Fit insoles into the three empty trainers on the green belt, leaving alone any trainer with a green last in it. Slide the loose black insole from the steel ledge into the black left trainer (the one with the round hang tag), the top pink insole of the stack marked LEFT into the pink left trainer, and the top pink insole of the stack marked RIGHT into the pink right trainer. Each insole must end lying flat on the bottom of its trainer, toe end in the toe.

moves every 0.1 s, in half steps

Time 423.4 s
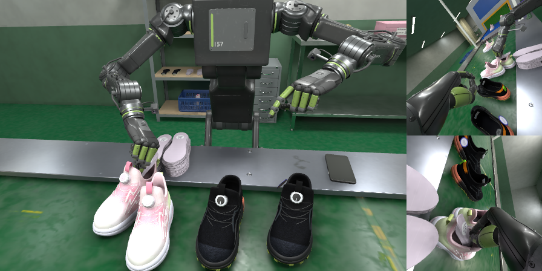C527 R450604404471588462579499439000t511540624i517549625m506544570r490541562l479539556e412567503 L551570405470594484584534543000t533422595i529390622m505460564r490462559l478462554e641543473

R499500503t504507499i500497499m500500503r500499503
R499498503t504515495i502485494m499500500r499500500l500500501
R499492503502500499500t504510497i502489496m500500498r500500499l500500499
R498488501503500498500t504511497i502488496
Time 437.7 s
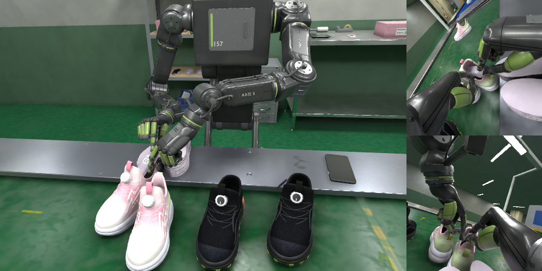C527 R457598420493556417464421450000t515537624i517551625m506545563r489543556l478542551e443595544 L472607410500600500590500543000t533422595i528390621m505460564r490462559l478462554e565557448

hold
Li502500500
L501500502i502499500
L501502502
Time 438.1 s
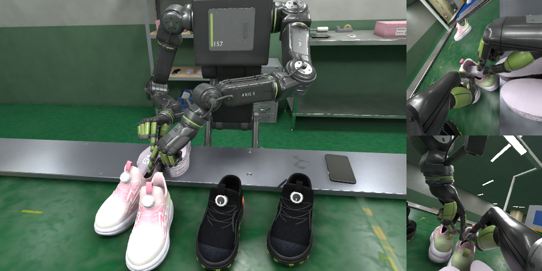C527 R457598420493556418464421450000t515537624i517551625m506545563r489543556l478542551e443595544 L472607410500600500590500543000t533422595i528390622m505460564r490462559l478462554e565557448

L502502503
L501498502i502498499
L501496502i502499499
hold
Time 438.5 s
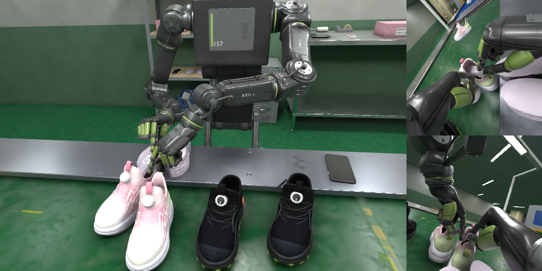C527 R457598420493556418464421450000t515537624i517551625m506545563r489543556l478542551e443595544 L472607410500600500590500543000t533422595i529390622m505460564r490462559l478462554e565557448

Li502498499
Li502500499
Li501500499
L502498503
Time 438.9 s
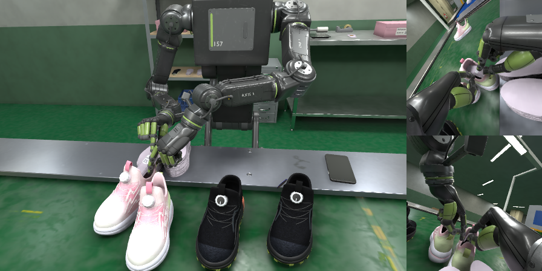C527 R457598420493556418464421450000t515537624i517551625m506545563r489543556l478542551e443595544 L472607410500600500590500543000t533422595i529390621m505460564r490462559l478462554e565557448

L505498504499502503500
L509500504498502504500i501501501
L514500503496500505500
L513500501497500507500i500501501
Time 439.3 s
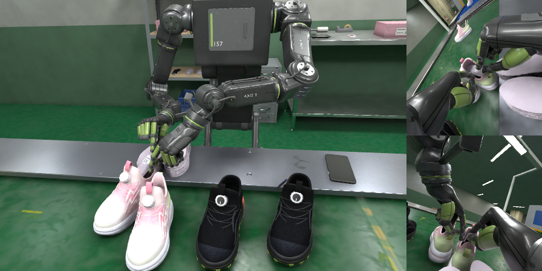C527 R457598420493556418464421450000t515537624i517551625m506545563r489543556l478542551e443595544 L473608410498600498591503542000t533422595i530390621m505460564r490462559l478462554e568558448

L510502501497502507500i499500500
L506506501497504507500
L504508502497506507500
L506506501497504507500
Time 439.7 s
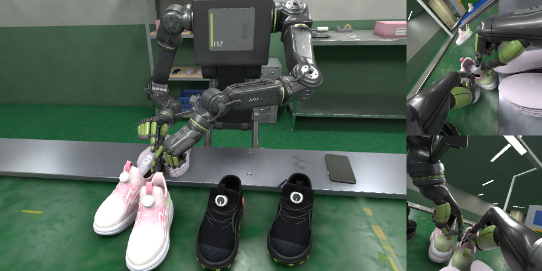C527 R457598420493556418464421450000t515537624i517551625m506545563r489543556l478542551e443595544 L474609410493600497591508540000t533422595i529390621m505460564r490462559l478462554e571561449

hold
hold
hold
L499500503
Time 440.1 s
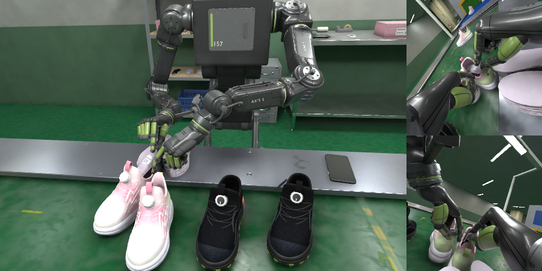C527 R457598420493556418464421450000t515537624i517551625m506545563r489543556l478542551e443595544 L474610410491600496592510539000t533422595i529390621m505460564r490462559l478462554e572561449

hold
L498502501
hold
L499500503
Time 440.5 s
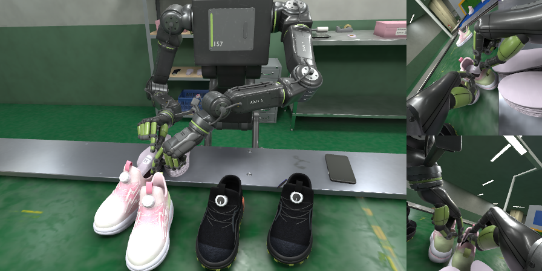C527 R457598420493556418464421450000t515537624i517551625m506545563r489543556l478542551e443595544 L473610410491600496592510539000t533422595i529390621m505460564r490462559l478462554e571561449

hold
L499498503
L499498503
L499498503
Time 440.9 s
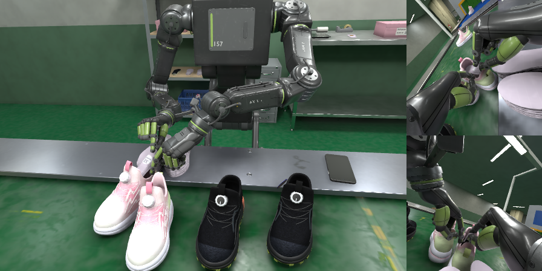C527 R457598420493556418464421450000t515537624i517551625m506545563r489543556l478542551e443595544 L473610411491600496592510539000t533422595i529390621m505460564r490462559l478462554e570562449

L499498503
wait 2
L502498503
hold
Rt502515495 L501500502
L501502502
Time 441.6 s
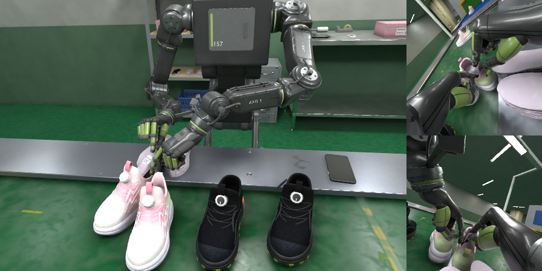C527 R457598420493556418464421450000t515537624i517551625m506545563r489543556l478542551e443595544 L473611411491600496591510539000t533422595i529391621m505460564r490462559l478462554e570562450

hold
L503500501
L503500501
L501502502
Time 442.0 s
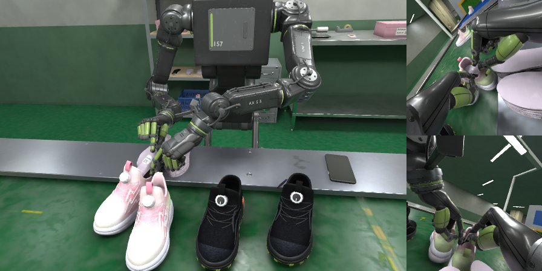C527 R457598420493556418464421450000t515537624i517551625m506545563r489543556l478542551e443595544 L473611411491600496592510539000t533422595i529390621m505460564r490462559l478462554e570562450

L501502502
hold
L504500502
L504502502
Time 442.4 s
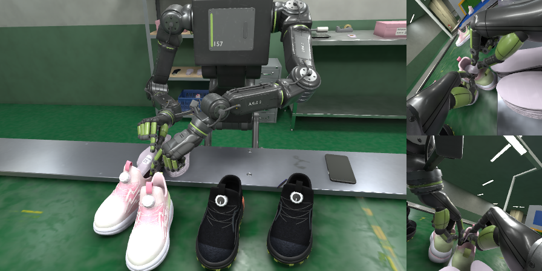C527 R457598420493556418464421450000t515537624i517551625m506545563r489543556l478542551e443595544 L472612411491599496592510539000t533422595i529390621m505460564r490462559l478462554e570562450

L501502502
L501498502
Li499501501
hold
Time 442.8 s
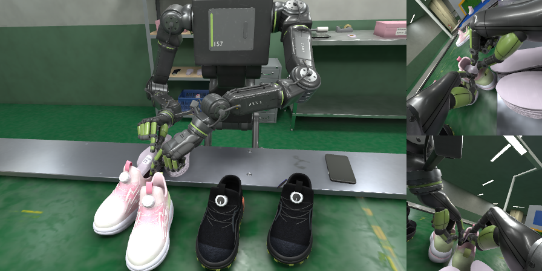C527 R457598420493556418464421450000t515537624i517551626m506545563r489543556l478542551e443595544 L472612411490599496591510539000t533422595i529389621m505460564r490462559l478462554e570562450

L503498501
L503498501
L503498501500500500500
Li500500499
L501502502
L501506502i500501500
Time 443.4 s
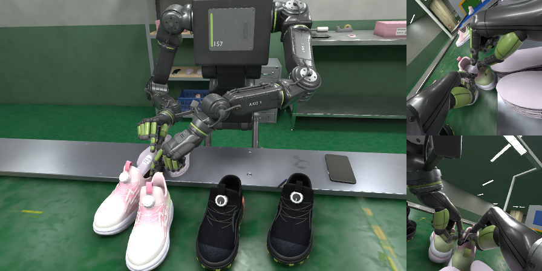C527 R457598420493556418464421450000t515538624i517551626m506545563r489543556l478542551e443595544 L472612411490599496592511539000t533422595i529390621m505460564r490462559l478462554e570562450

L502508503
L504510502
hold
L501508502
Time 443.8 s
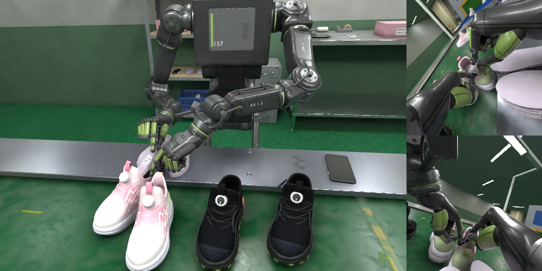C527 R457598420493556417464421450000t515538624i517551626m506545563r489543556l478542551e443595544 L473612411489599495591512539000t533422595i529389621m505460564r490462559l478462554e571563450

L501508502i500502501
L501510502i500502501
hold
Li500502501
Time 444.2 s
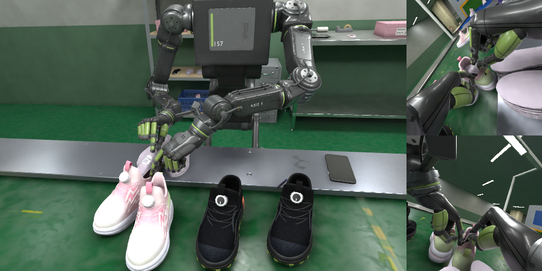C527 R458598420493556418464421450000t515538624i517551626m506545563r489543556l478542551e443595544 L472612411488599495591513539000t533422595i529390621m505460564r490462559l478462554e571563450

hold
hold
R500498500
R499498498 L502512503
R496498498
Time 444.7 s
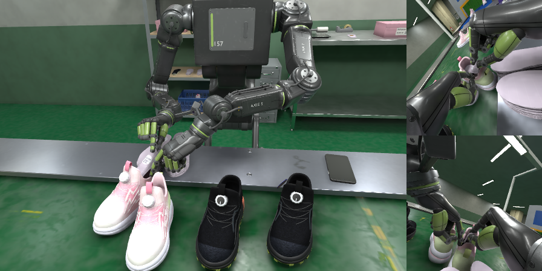C527 R457597419493556417464421450000t515538624i517551626m506545563r489543556l478542551e443595543 L473613411488599495591513539000t533422595i529390621m505460564r490462559l478462554e571563451

R495498496t504514496 L502510503
R494498494
R494500494 L501512502i500503501
R494500494
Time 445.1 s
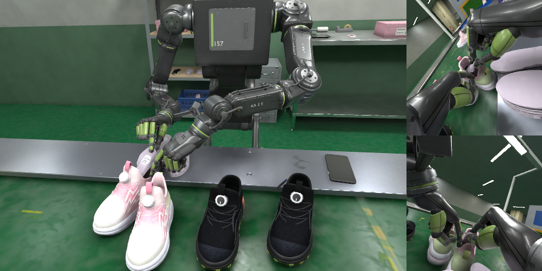C527 R457597419493556417464421450000t516538625i517551626m506545563r489543556l478542551e442595543 L473613411488599495591513539000t533422595i529389621m505460564r490462559l478462554e571563451

R493500493 Li499504501
R493502493
R493502493
R493500493 Li499505502
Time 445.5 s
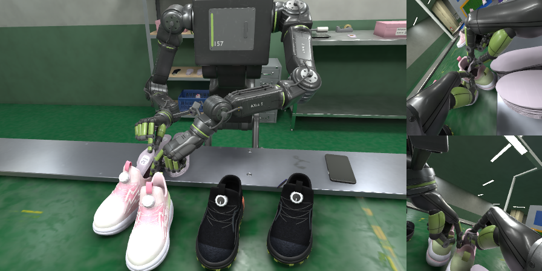C527 R456597418493556417464421450000t516538625i517551626m506545563r489543556l478542551e442594542 L473613411488599495591513539000t533422595i529389620m505460564r490462559l478462554e571563451

R492502491 Li500505502
L501512502
R500500500500500500500 Li500506503
R501500502
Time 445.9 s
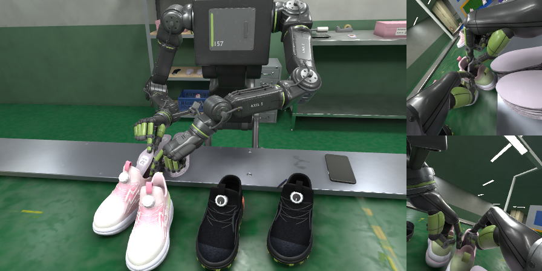C527 R456597417493556417464421450000t516538625i517552626m506545563r489543556l478542551e442594541 L472613411488599495591513539000t533422595i529389621m505460564r490462559l478462554e571563451

Li500506502
Li500505502
hold
Li500506502
R498502501 L502514503
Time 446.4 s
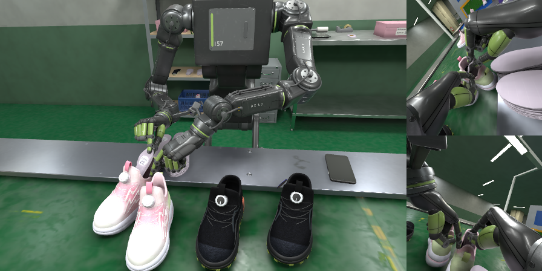C527 R456597417493556417464421450000t516538625i517552626m506545563r489543556l478542551e442594541 L472613411487599495591514539000t533422595i529390622m505460564r490462559l478462554e571564451

R496502498
R494502494500502500500 Li500505501
R493500493 Li500506501
R500500500500500500500
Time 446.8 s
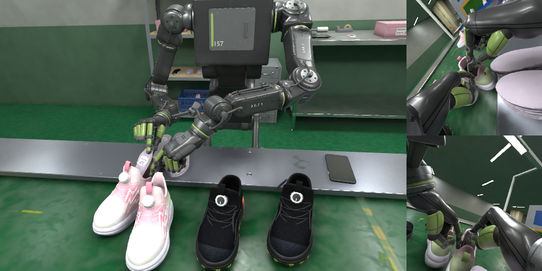C527 R455597417493555417464421450000t516538625i517551626m506545563r489543556l478542551e442595541 L472613411488599495591513539000t533422595i529389620m505460564r490462559l478462554e571564451

Rt502514495 Li500507502
hold
Li500507503
Li500508503
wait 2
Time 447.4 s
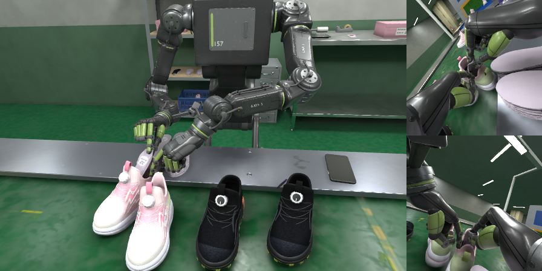C527 R455597417493556417464421450000t515538624i517552626m506545563r489543556l478542551e442595541 L472613411487599495591514539000t533422595i529389621m505460564r490462559l478462554e571564451

R496500498
R495500496501502502500 Li500508503
R493500493
R495500492
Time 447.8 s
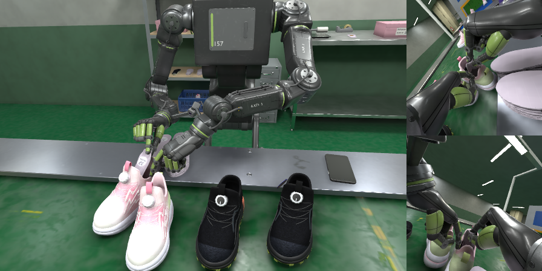C527 R455597416492556417464421450000t515538624i517552626m506545563r489543556l478542551e442595541 L472613411487599495591514539000t533422595i529389621m505460564r490462559l478462554e571564451

R493500493
R493502493
R492502491 Li499509503
R491504489
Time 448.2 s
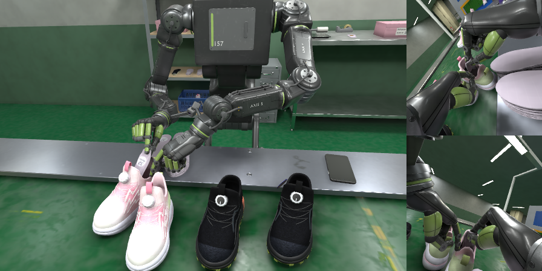C527 R454596415492555417464421450000t516538624i517552626m506545563r489543556l478542551e442595540 L472613411488599495591513539000t533422595i529389621m505460564r490462559l478462554e570564451

R488506489 Li500510504
R499500498500500500500
hold
Li500507502
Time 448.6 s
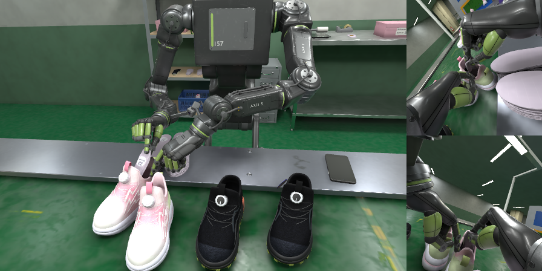C527 R454596415493555417464421450000t516538624i517552626m506545563r489543556l478542551e442595540 L472613411487599495591514539000t533422595i529391622m505460564r490462559l478462554e571564451

R499502498 Li500507502
hold
hold
hold
R500506500
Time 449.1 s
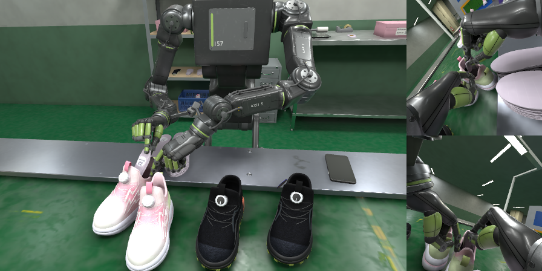C527 R454596415492555417464421451000t516538624i517552626m506545563r489543556l478542551e442595540 L472613411487599495591514539000t533422595i529391622m505460564r490462559l478462554e571564451

R501508502 Li499507502
R500510504 Li499506502
R500512504502500499500 Li499506501
R502512503
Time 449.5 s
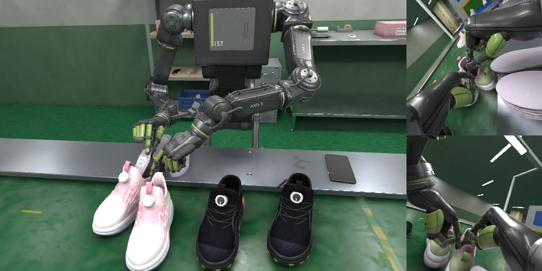C527 R455598416493556417464421450000t516538624i517552626m506545563r489543556l478542551e443595541 L472613411487599495591514539000t533422595i529391622m505460564r490462559l478462554e571564451

R502510503
hold
Li499508502
Li499508503
Li500507503
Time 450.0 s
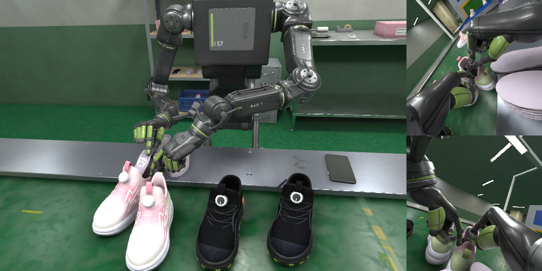C527 R455599417493556417464421450000t515538624i517552626m506545563r489543556l478542551e443595542 L472613411487599495591513539000t533422595i529390621m505460564r490462559l478462554e571564451

Rt502516494i502489496 L504514502
R498496497502500499500t503520492i503484494
R496490493503500498500t503521491i503484493
R495486492503500498500
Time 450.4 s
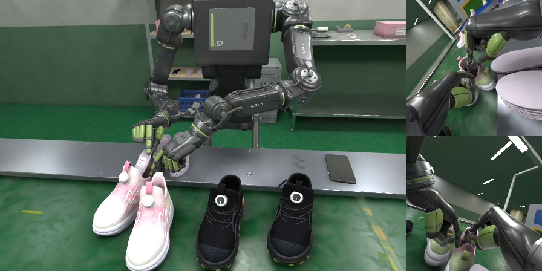C527 R454598416493557418463422449000t517539624i521552626m506545563r489543556l478542551e442595541 L472613411487599495591514539000t533422595i529390622m505460564r490462559l478462554e571564451

R497486492503500498500
R500492496503500498500i499483492 L504514502
Rt500518492i499482492 Li499507502
R500498500
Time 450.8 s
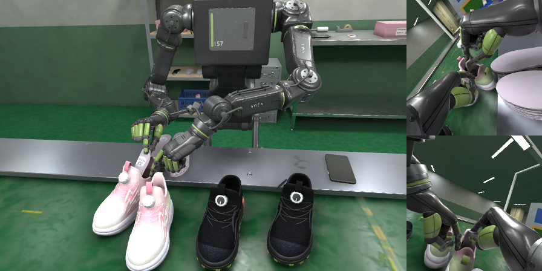C527 R454596415494558419462424448000t515540623i516553626m506545563r489543556l478542551e441594539 L472613411487599495591514539000t533422595i529390621m505460564r490462559l478462554e571564451

hold
R497500499 Li499507502
Rt503518493i503482493
R496502498
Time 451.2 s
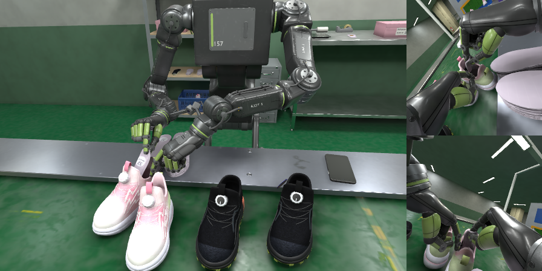C527 R454596415494558419462424448000t516540623i519553626m506545563r489543556l478542551e441594539 L472613411487599495591514539000t533422595i529390621m505460564r490462559l478462554e571564451

R497504495
R497504495i501481492
R497506495
R496508493
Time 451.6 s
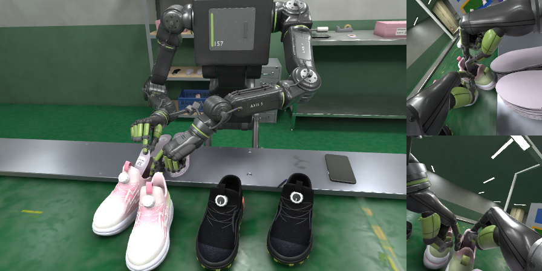C527 R454596415494558419462423448000t515540623i516553626m506545563r489543556l478542551e441594539 L472613411488599495591513539000t533422595i529390621m505460564r490462559l478462554e570564451

R493508493
R492510491 Li499508503
R491512489
R499500498500500500500
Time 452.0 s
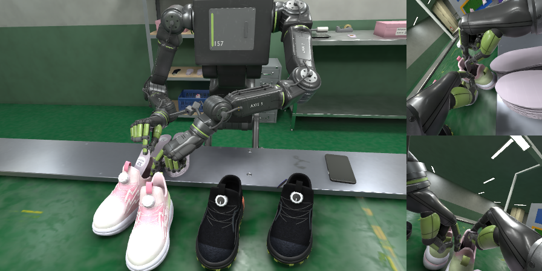C527 R454596415494558419462423448000t516540623i516553626m506545563r489543556l478542551e441594539 L473613411488599495591513539000t533422595i528390621m505460564r490462559l478462554e570564451

R500502500 Li500508503
hold
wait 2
Li499506502
hold
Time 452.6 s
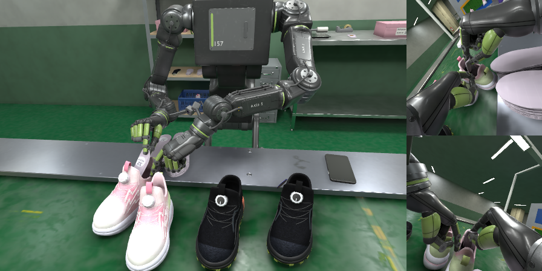C527 R454596415494558418463423448000t515540623i516553626m506545563r489543556l478542551e441594539 L472613411487599495591513539000t533422595i529391622m505460564r490462559l478462554e571564451

R496504498503502501500
R495506496
L503516501
Li500506502
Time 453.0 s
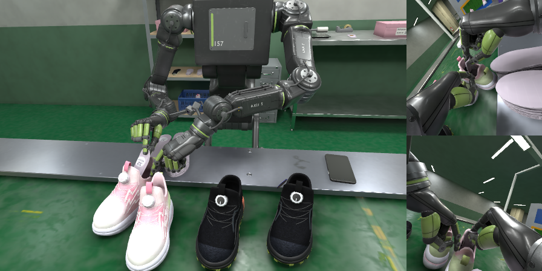C527 R454596415494558419463423448000t515540624i516553626m506545563r489543556l478542551e441594539 L472613411487599495591514539000t533422595i529391622m505460564r490462559l478462554e570564451

R492506498 L503514501
R488506500
R487506501
R485506502 L501514502i499506502
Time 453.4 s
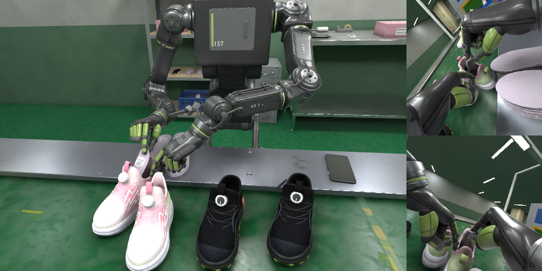C527 R453597416494558419463423448000t515540624i516553626m506545563r489543556l478542551e440594540 L473613411487599495591513539000t533422595i529390622m505460564r490462559l478462554e571564451

R489506497
R496506493 Li499506501
R501508490
R504508488
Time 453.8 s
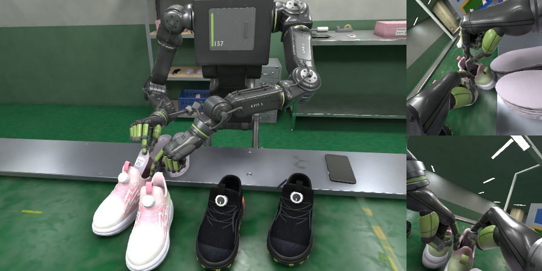C527 R453597415494558419462423448000t515540624i516553626m506545563r489543556l478542551e441594539 L472613411488599495591513539000t533422595i529390621m505460564r490462559l478462554e570564451

R506506487 Li499507502
R506508487 L503514501i499508503
R499508491 Li500508503
R492508498
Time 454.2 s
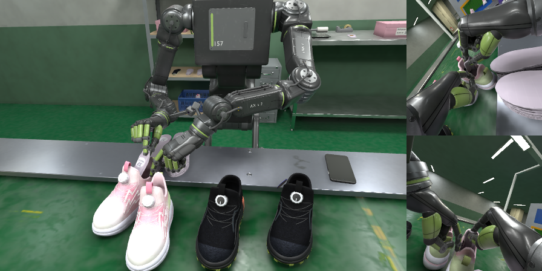C527 R454597414493558419462423448000t516540624i516553626m506545563r489543556l478542551e442595538 L472613411488599495591513539000t533422595i528390621m505460564r490462559l478462554e570564451

R488508500 Li500507503
R488506500 L503514501i500507503
R487506501
R487506501 Li500508503
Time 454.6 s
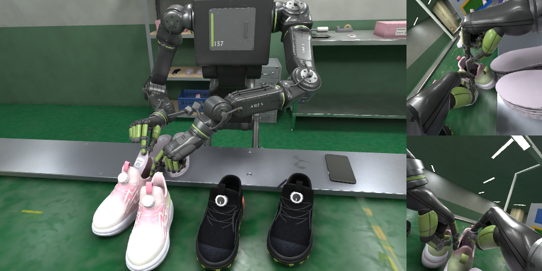C527 R452597415494558419463423448000t516540624i516553626m506545563r489543556l478542551e441594540 L472613411488599495591513539000t533422595i529389621m505460564r490462559l478462554e570564451

R493506497
R499506491
R499506491 Li499508502
R498506494 Li499507502
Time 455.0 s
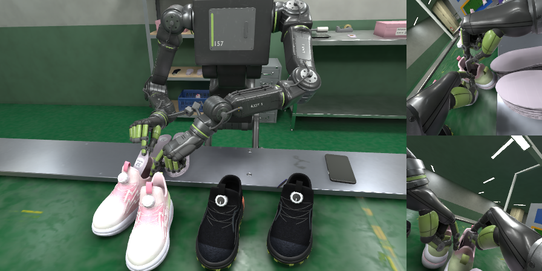C527 R453597415494558419462423448000t516540624i516553626m506545563r489543556l478542551e441594539 L472613411488599495591513539000t533422595i529389621m505460564r490462559l478462554e570564451

Li499508502
Rt502517493
hold
Li500508503
Rt502519492i504478490
R500504493t502521491i504477489 Li500509503
R505502492
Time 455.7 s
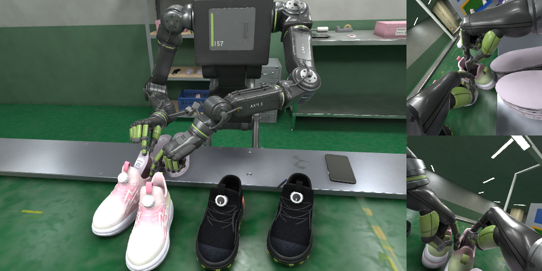C527 R453597415493558419462423448000t516539624i517552626m506545563r489543556l478542551e442595539 L472613411488599495591513539000t533422595i528390621m505460564r490462559l478462554e570564451

R509502492
R512500493502498499500
hold
R505500497
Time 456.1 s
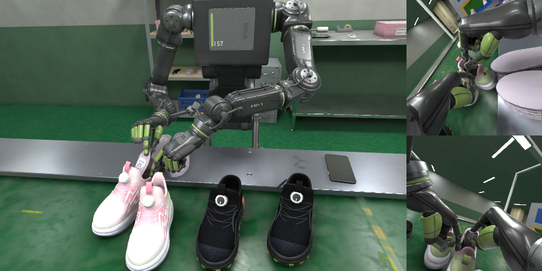C527 R454597414494559419462424447000t516540624i518552626m506545563r489543556l478542551e442595538 L472613411487599495591514539000t533422595i528391622m505460564r490462559l478462554e571564451

Li501507502
L502514503
Li501506502
R502502496
R501504494
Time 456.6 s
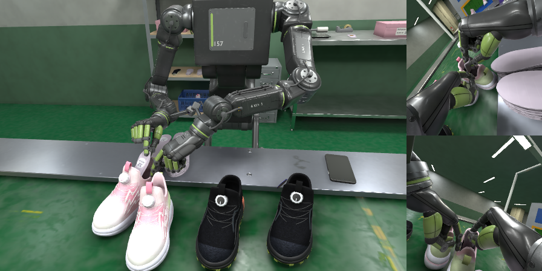C527 R454597414494559419462424447000t516539624i518552626m506545563r489543556l478542551e442595538 L472613410487599495591514539000t533422595i528391622m505460564r490462559l478462554e571564451

R500506496 Li501506502
R498506494 Li501506502
R497508492
R497508492 Li501506502
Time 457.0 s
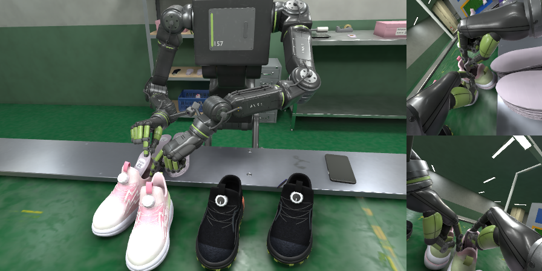C527 R454597413494559419462424447000t515540624i518552626m506545563r489543556l478542551e442595538 L472613411488599495591513539000t533422595i529390621m505460564r490462559l478462554e570564451

R497508492
R497506492500500500500
R497508492
R496510490 L502514503
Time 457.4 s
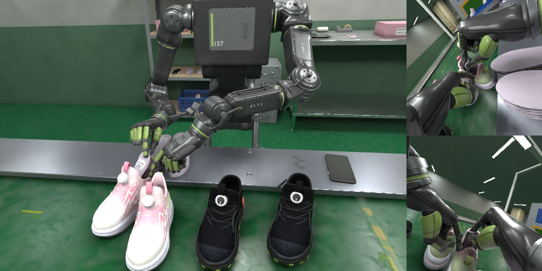C527 R454598413494558419462423448000t515540623i518552626m506545563r489543556l478542551e442595537 L472613411488599495591513539000t533422595i529389621m505460564r490462559l478462554e570564451

R495510489 Li500508503
R494512490t504521491
Li500509503
hold
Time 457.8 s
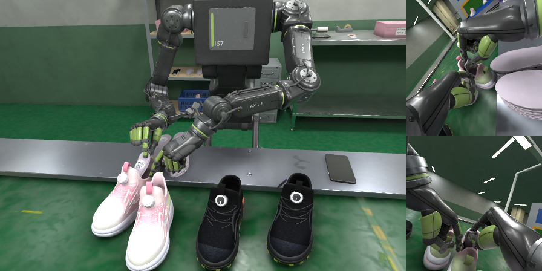C527 R454598413494558419463423448000t516540623i518552626m506545563r489543556l478542551e443595537 L472613411488599495591513539000t533422595i529388621m505460564r490462559l478462554e570564451

L503514501
R495512489 L503516501i501510503
hold
R492512491 Li501511503
